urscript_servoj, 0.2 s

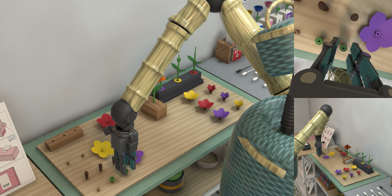R joints 132 0 53 115 -55 -46 90, 523 169 60, 0 1 -100, -6 -100 -1, 29. Torso joints 547. Base. Camera -335 905 1126, 59 -58 -57, -70 -72 0
servoj([2.3079, 0.0002, 0.9273, 2.0140, -0.9563, -0.8016, 1.5667])
rq_move(188)
set_torso([0.547])
set_base([0.000, 0.000, 0.0000])

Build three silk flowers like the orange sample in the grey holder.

servoj([2.2886, -0.0076, 0.9152, 2.0134, -0.9811, -0.7866, 1.5810])
set_torso([0.548])
set_base([0.000, 0.000, 0.0001])
